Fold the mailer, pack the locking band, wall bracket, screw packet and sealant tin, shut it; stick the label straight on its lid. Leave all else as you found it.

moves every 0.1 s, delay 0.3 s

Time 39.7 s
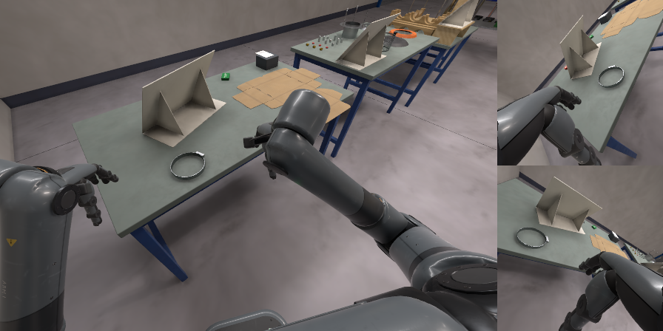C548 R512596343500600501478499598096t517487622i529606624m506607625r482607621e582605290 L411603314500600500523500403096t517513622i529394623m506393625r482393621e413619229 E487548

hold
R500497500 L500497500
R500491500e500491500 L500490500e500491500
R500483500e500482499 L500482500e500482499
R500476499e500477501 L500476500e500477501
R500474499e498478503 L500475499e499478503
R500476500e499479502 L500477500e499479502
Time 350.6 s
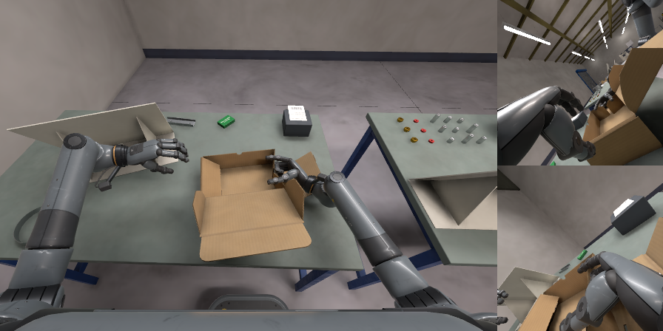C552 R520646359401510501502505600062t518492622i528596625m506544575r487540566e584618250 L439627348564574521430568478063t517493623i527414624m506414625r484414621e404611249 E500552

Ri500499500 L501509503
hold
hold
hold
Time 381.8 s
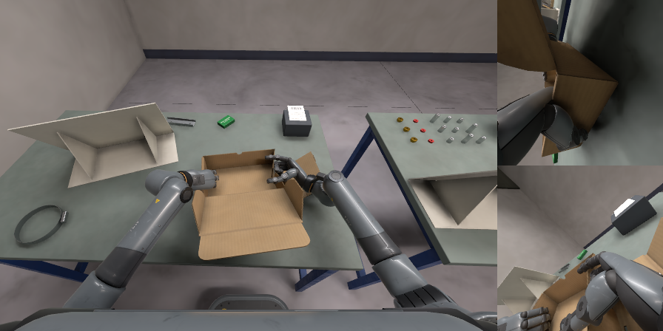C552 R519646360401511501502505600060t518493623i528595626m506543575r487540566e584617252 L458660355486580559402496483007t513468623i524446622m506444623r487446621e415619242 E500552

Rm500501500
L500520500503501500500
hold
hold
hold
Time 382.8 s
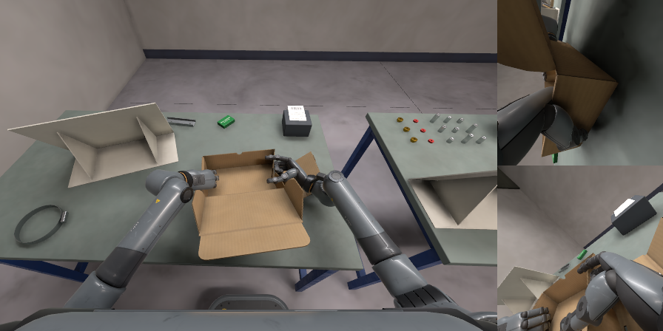C552 R519646360401511501502505600059t518494623i528595626m506544575r487540566e584617252 L458660355486580559402496482007t513468623i524446622m506444623r487446621e415619242 E500552

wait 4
Ri500502499
hold
hold
Ri500503500
Ri500502500
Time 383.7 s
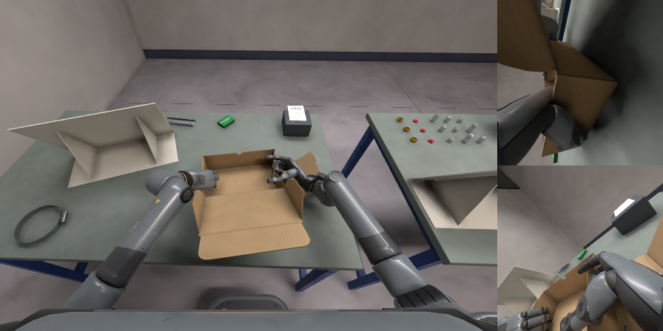C552 R519646360401511501502505600059t518494623i528596626m506544575r487540566e584617252 L458660355486580559402496482007t513468623i524446622m506444623r487446621e415619242 E500552

Rm500499500
hold
hold
hold
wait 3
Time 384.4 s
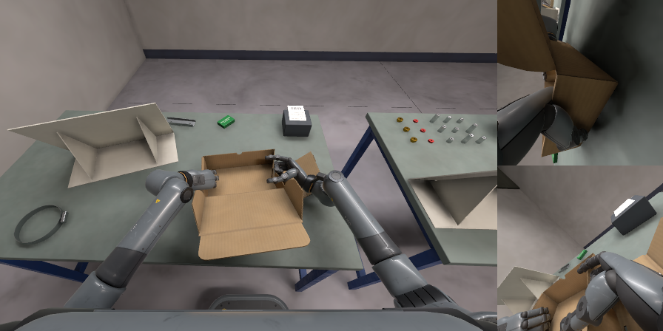C552 R519646360401511501502505600059t518494623i528595626m506543575r487540566e584617252 L458660355486580559402496482007t514468623i524446622m506444623r487446621e415619242 E500552

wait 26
Rt495499499
hold
hold
hold
hold
hold
hold
hold
hold
hold
hold
hold
hold
Rt494498500
hold
Rt494499499
hold
Rm500501500
Rt494500500
hold
hold
Rt494500499 Lt502494499i500501500
Lt500499500i500501500r500501500
Lt500501500i500499500m500499500r500499500
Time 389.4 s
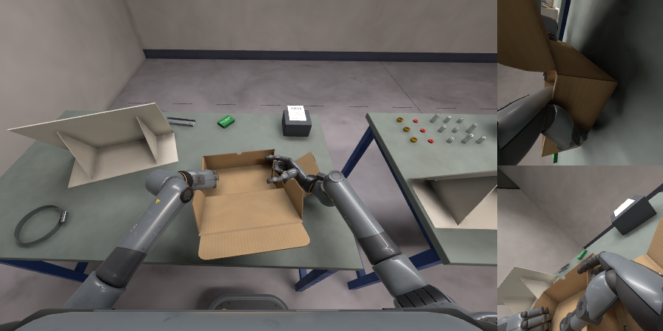C552 R519646360401511501502505600060t518493623i528595626m506544575r487540566e584617252 L458660355486580559402496482007t513468623i524446622m506444623r487446621e415619242 E500552

Lt500501500i500498500m500498500r500498500
Lt501501499i500497500m500497500r500496500
Lt501502499i500496500m500496500r500496500
Lt502506500i501489502m500490501r499488500
Lt503506500i501486502m500491501r499490500
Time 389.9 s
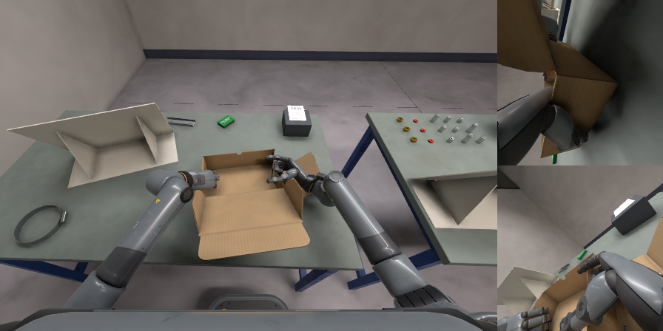C552 R519646360401511501502505600059t518494623i528595626m506544575r487540566e584617252 L459660354487580558402496483011t513471623i524445623m506443623r487445621e415619242 E500552

Lt504506501i501484503m500493501r499491500
Lt503503501i501484503
Lt501500500i501484502
Lt500498500i501484502m500499500
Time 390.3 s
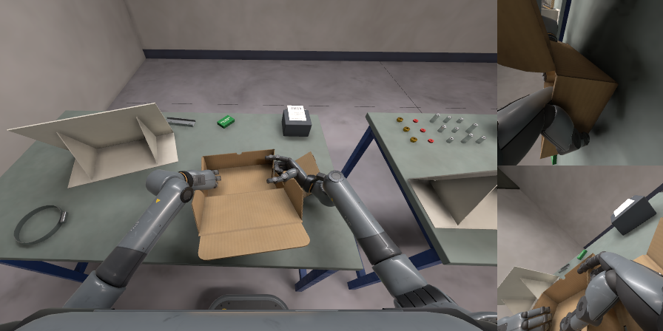C552 R519646360401511501502505600059t518494623i528595626m506544575r487540566e584617252 L459660354487580558402496483024t515477623i525439622m506433624r486434621e415619242 E500552

Li501483503
Lt500498500i501490502
L498516500t500495499i500496502m500501500
L498511500t500490498i500500501m500503500
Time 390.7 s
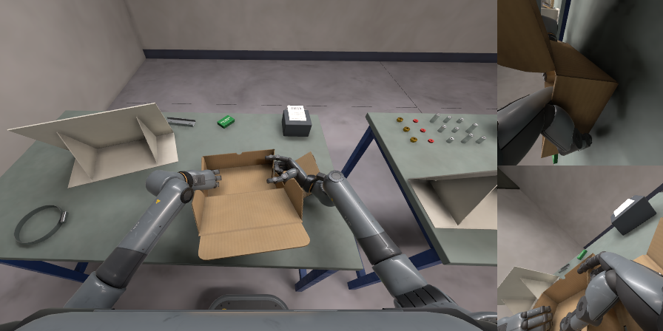C552 R519646360401511501502505600059t518494623i528595626m506544575r487540566e584617252 L459660354486580559402496482029t517477623i525433623m506431624r485431621e415619242 E500552

L498505500t501487497i500503500m500504499
L498498501t501491498m500502499
Rt493501500 L498491501t500496500i500502500m500502500r501507500e499499495
L500485501t499508502i500495501m500496501r500500501e499499496
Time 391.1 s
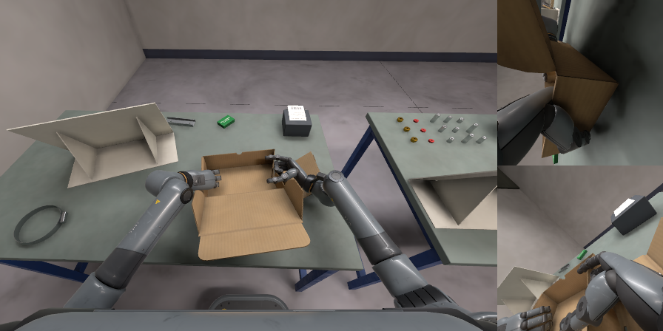C552 R519646359401511501502505600060t518493622i528594626m506544575r487540566e584617251 L458659353486580559402496483018t517469622i525435624m506434624r485431621e415619240 E500552

L501486501t499511502r500499500e498499499
Rt493501499
Lt500503500
Lt500499500r500499500
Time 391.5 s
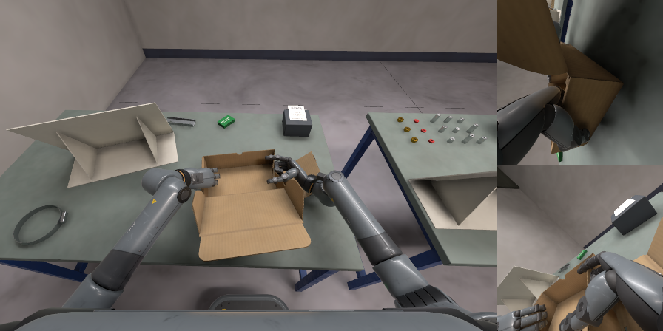C552 R519646359401511501502505600061t518492623i528594626m506544575r487540566e584617251 L458654353487578561402496483026t517474624i525432624m506432624r486432621e414618240 E500552

Ri500503499
hold
hold
Ri500503500
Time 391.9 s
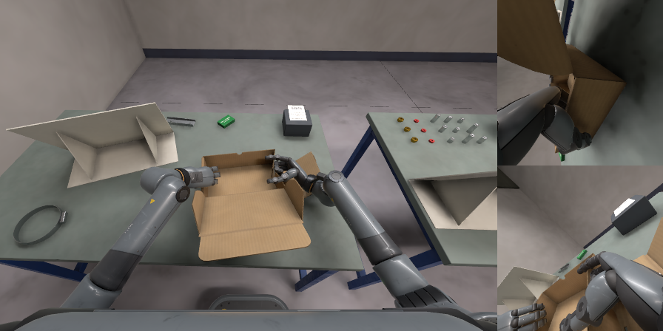C552 R519646359401512501502505600060t518493622i528594626m506544575r487540566e585617251 L458654353487578561401496483029t517476624i526431624m506431625r485431621e414618239 E500552

hold
Ri500502500
hold
hold
Ri500502499
hold
Ri500503499
L501501502
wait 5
Rm500499500
Ri500502500
hold
hold
hold
hold
Ri500502499
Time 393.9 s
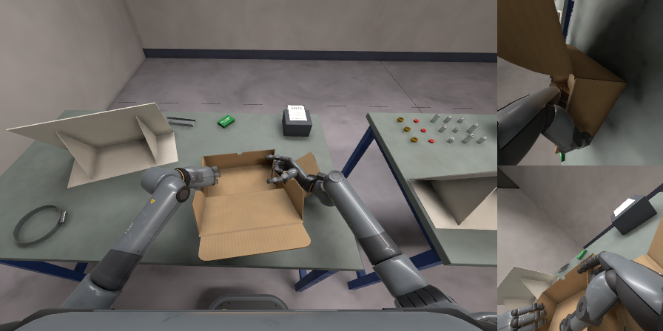C552 R519646359401512501502505600060t518492622i528595626m506543575r487540566e585617251 L458654353487578561401496483029t517476624i526431624m506431625r485431621e414618239 E500552

Ri500503499
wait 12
Ri500502500
hold
Rt492501499
Ri500502499
hold
Ri500503499
hold
hold
hold
Rm500501500
hold
hold
hold
hold
hold
Ri500502500
hold
hold
hold
Ri500502499
hold
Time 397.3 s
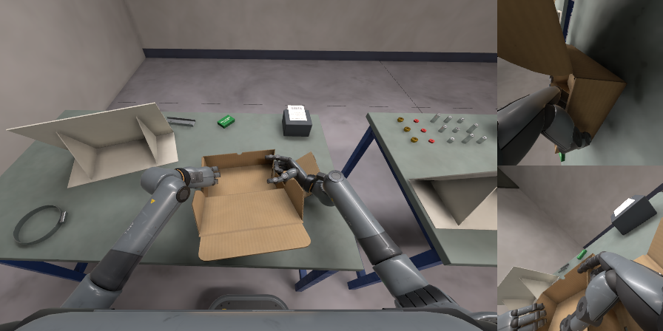C552 R519646359401512501502505600061t518493622i528596626m506544575r487540566e585617251 L458654353487578561401496483029t517476624i526431624m506431625r485431621e414618239 E500552

Ri500503499
hold
hold
Rm500499500
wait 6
Ri500502500
Rm500501500
hold
hold
Ri500502499
hold
Ri500503499 Lt500501500i500499500m500499500r500499500
Ri500504499 L500492502
Rm500499500 L500478502
L500469502
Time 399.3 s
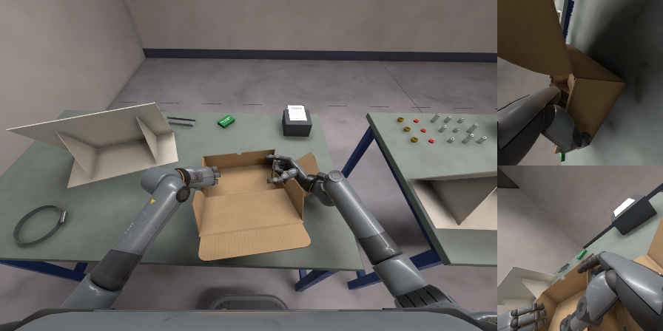C552 R519646359401512501502505600061t518493622i528596626m506544575r487540566e585617251 L458654353487578561401496483029t517476624i526431624m506431625r485431621e414618239 E500552

L501465502499500500500
L509474505494501499500e502498520
L521489510486501497500
R502506500i500502499 L528497514482501496500
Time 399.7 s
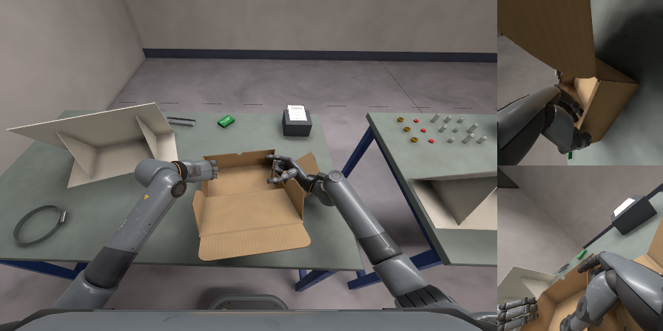C552 R519646359401512501502505600061t518493622i528597626m506543575r487540566e585617251 L459641353487578561401496483031t517477624i526430624m506430625r485430621e412617242 E500552

R502501500 L529499514481501495500
R502492500 L529499513481501495500
R501481500t495500500i500501500m500501500 L528499512482502495500
R501473499t499499501i500504500 L521512508487501497500
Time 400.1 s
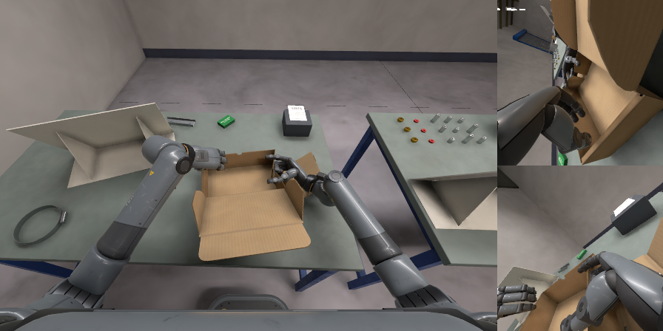C552 R519646359401512501502506600061t515493622i528598625m506543575r487540566e585617250 L469638357492591541401498485031t517477624i526430624m506430625r485430621e417616258 E500552

R503470499t505495501i501506499 L511532504493500498500
R512474500t506495500 L504543500
R523480503 L500544500
R527487504505498498500t502498500 L500538500500500500500
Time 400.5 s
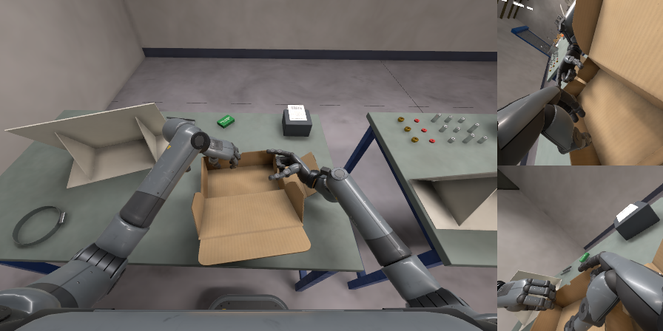C552 R520636359401511501502505600066t512491622i529603624m506544575r487540566e590615248 L478645359498598521401500487031t517477624i526430624m506430625r485430621e423614269 E500552

R525491504511495495500 L501529500e507504496
R521493504515494494500t501499500 L500517500
R519493504516494494500 L498509499i500499501
R517495505515493493500
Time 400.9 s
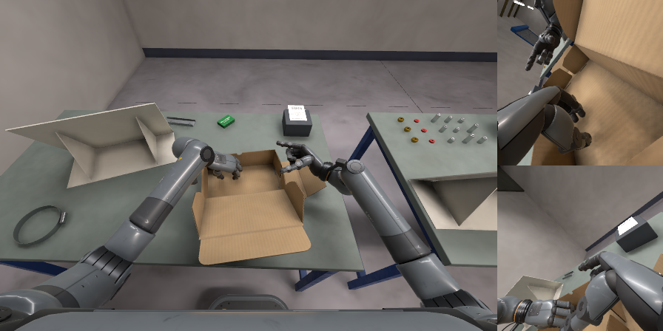C552 R531629360401515499499497600070t516487622i529603624m506544575r487540566e593613248 L479661360498598521401501487030t517477624i526431624m506430625r485430621e425615267 E500552

R516496505515493493500 Li500498501
R516496505515494493500 Lt500499500
R516497505515494493500 Li500497501
R514497505515494493500e503494514
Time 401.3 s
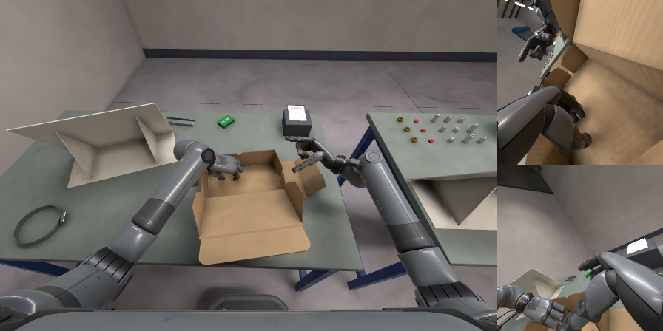C552 R539627362403525494487474596070t517487622i529603624m506544575r487540566e592613254 L479661360499598522401502487030t517477624i525432624m506430625r485430621e426616267 E500552

R513498504515494493500
R513498504515493492500 Li500496502
R512499504515493493500
R512500504515494493500 Lt501499499
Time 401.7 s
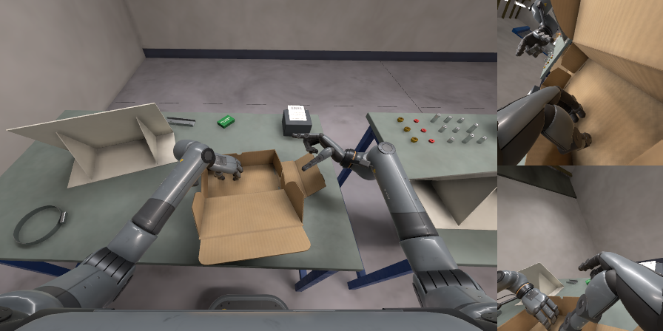C552 R545625363407537493475455586070t517487622i529603624m506544575r487540566e593610259 L479661360499598522401502487030t517477624i525431624m506430625r485430621e426616267 E500552

R511502503515494493500 Li500495501
R511502503515494493500 Lt500501500i501494501
R511504503515494493500 Lt500501501
R511505504515493492500
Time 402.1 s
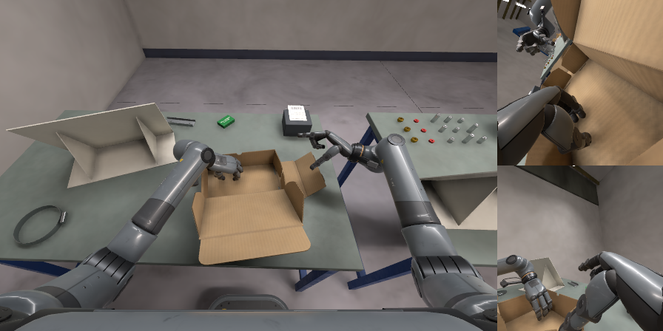C552 R551625364413549495462439570070t517487622i529603624m506544575r487540566e592608265 L479660360499598522401502487029t517476623i525432625m506430625r485430621e426616267 E500552

R511506504514493492500 Li501493501
R511507503514494493500
R511508503515494493500
R511509503515494493500
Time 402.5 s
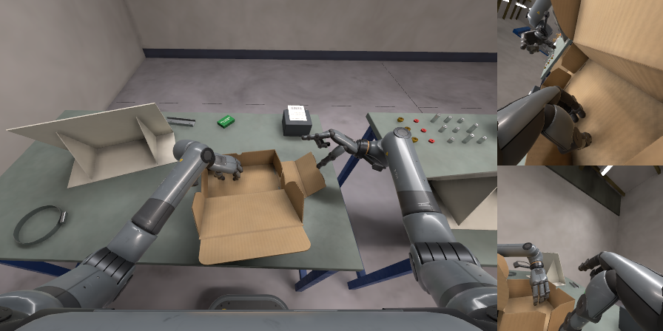C552 R556627365419559499448431550070t517487622i529603624m506544575r487540566e592605271 L479660360499598522401502487030t517476624i525431625m506430625r485430621e426616267 E500552

R512511503515494493500 Lt499501500
R512513503515493492500 Li501493502
R512514503515493492500
R509511502510496495500
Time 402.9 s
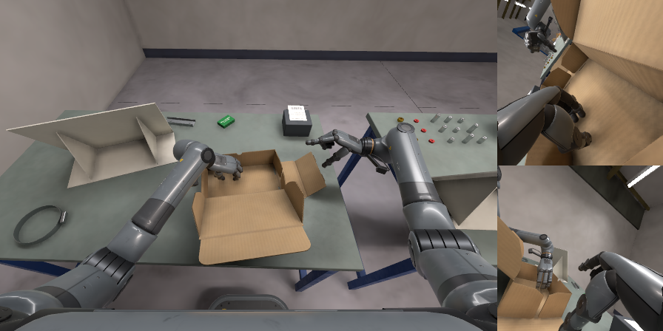C552 R561631366426566507438427528070t517487622i529603624m506544575r487540566e592602276 L479660360499598522401502487029t517476624i526431624m506430625r485430621e426616267 E500552

R504505502
Li501492501
hold
hold
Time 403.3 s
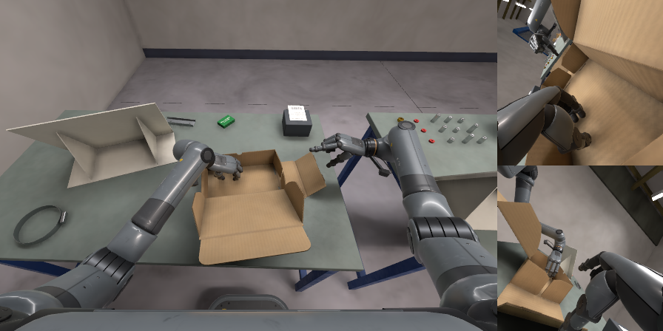C552 R565635366430570513431429513070t517487622i529603624m506544575r487540566e592599280 L479660360499598522401502487030t516477624i526431625m506430625r485430621e426616267 E500552

Lt501500500
hold
R501502501 Li501492502
hold
R500501501
Li501491501
hold
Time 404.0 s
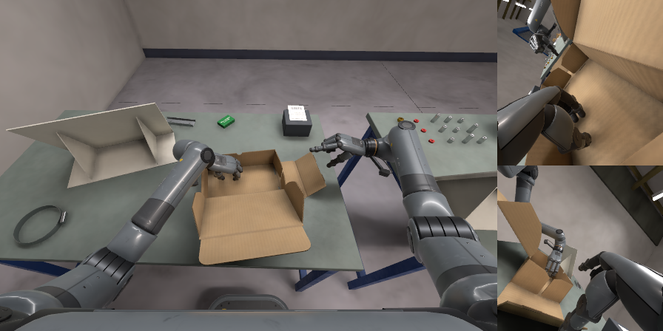C552 R566635366430570512431429513070t517487622i529603624m506544575r487540566e592599280 L479660360499598522401502487030t517476624i526431625m506430625r485430621e426616267 E500552

hold
Rm500500506r500500502
Ri500503499m500506525r501498516
Rm500531544r499517544 Lt500501500
Rm500555541r497549552
Rm500551523r495563535 Li501491502
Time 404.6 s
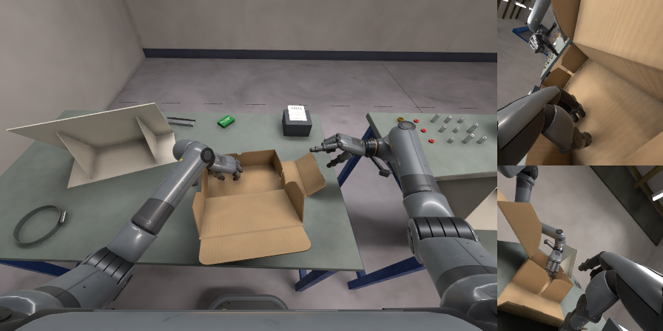C552 R565635366430570512431429513070t517487622i529603624m506544579r487540568e592599280 L479660360499598522401502487030t517476624i526430624m506430625r485430621e426616267 E500552

Rm500531506r496550511 Lt499501500
Rm500515500
Rr499510498
R500506502500502499500
